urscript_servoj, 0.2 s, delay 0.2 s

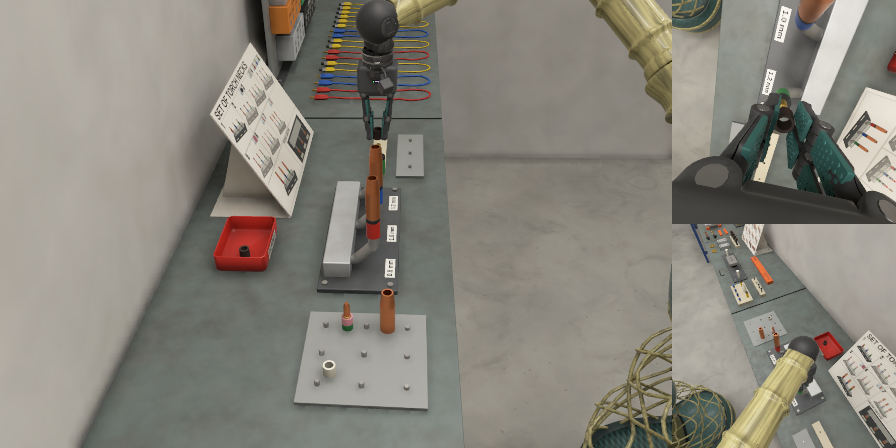R joints 151 53 27 103 -60 -76 -53, 692 -432 208, 1 0 -100, 99 -17 1, 19. Torso joints 533. Base. Camera 825 869 879, -2 -82 -58, -100 6 -5
servoj([2.6378, 0.9164, 0.4736, 1.8029, -1.0411, -1.3249, -0.9186])
rq_move(213)
set_torso([0.533])
set_base([0.000, 0.000, 0.0000])

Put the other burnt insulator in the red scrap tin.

servoj([2.5282, 0.7539, 0.5285, 1.5913, -0.9236, -1.3395, -0.7067])
rq_move(223)
set_base([0.000, 0.000, -0.0003])
